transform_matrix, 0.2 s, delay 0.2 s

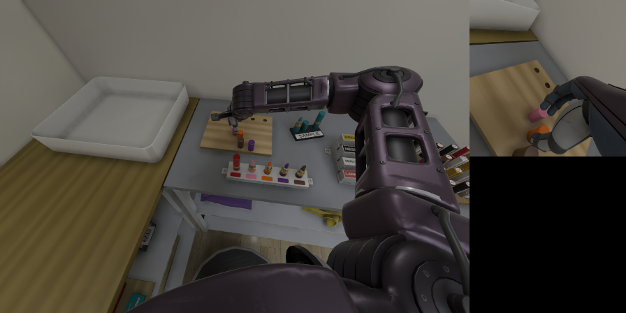R 543 -123 98, -1 0 -100, 100 -6 -1, 32, tips 13 17 104, 20 62 105, 6 62 105, -8 34 56, -18 33 50. Head -14 54. Camera 122 -20 523, 56 -14 -81, -25 -97 0
matrix: 0.059 0.998 -0.008 0.543 0.998 -0.059 0.001 -0.123 0.001 -0.008 -1.000 0.098; gripper: 0.032; thumb: 0.013 0.017 0.104; index: 0.020 0.062 0.105; middle: 0.006 0.062 0.105; ring: -0.008 0.034 0.056; little: -0.018 0.033 0.050
head: -0.250 0.950

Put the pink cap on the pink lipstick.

matrix: 0.334 0.943 -0.003 0.581 0.943 -0.334 0.005 -0.134 0.004 -0.004 -1.000 0.083; middle: 0.006 0.063 0.105; little: -0.017 0.033 0.050
